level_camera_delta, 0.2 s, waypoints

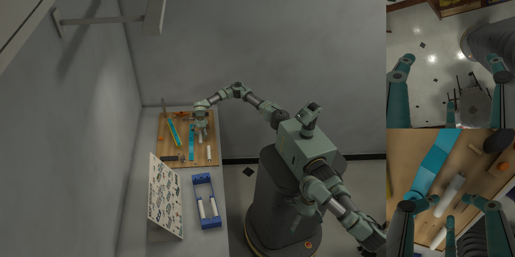R -32 1566 1508, 0 100 0, 100 0 2, 50, tips 0 -33 147, 29 17 147, -29 16 146. L 407 1294 701, 0 100 0, -31 0 95, 142, tips 0 82 147, 71 -41 147, -71 -41 147. Base. Camera 1624, -4 71 71, 100 6 0

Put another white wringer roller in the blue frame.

R500528500500500500499t500500500i500500500m501500500 L500500500
